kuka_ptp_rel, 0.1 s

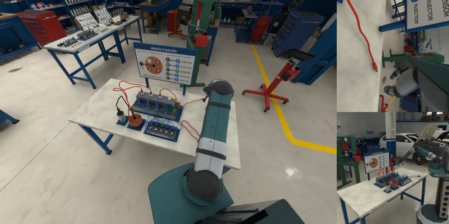R joints 37 60 72 -2 -52, 659 -467 912, 2 -60 -80, 100 4 0, 13, tips 15 27 125, 15 66 125, 6 44 74. Torso joints 673. Base. Head -19 49. Camera 14 147 1622, 62 -22 -76, -33 -94 0

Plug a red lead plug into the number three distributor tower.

PTP_REL {A1 -0.84, A2 2.06, A3 -2.22, A4 0.08, A5 -0.15}
GRIP(12.8)
